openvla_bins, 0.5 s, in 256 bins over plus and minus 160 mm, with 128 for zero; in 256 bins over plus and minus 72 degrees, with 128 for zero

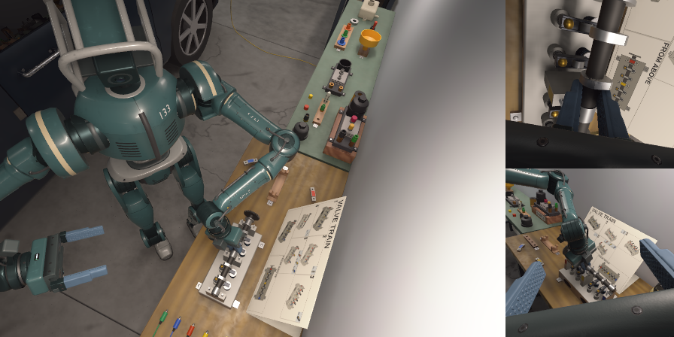R -335 177 626, 89 -17 41, 44 52 -73, 110. L -57 264 950, 30 64 70, 87 12 -48, 18. Base. Camera 1903, 9 -53 -84

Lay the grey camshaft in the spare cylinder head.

128 128 128 128 128 128 255 127 133 136 128 128 128 0 128 128 128
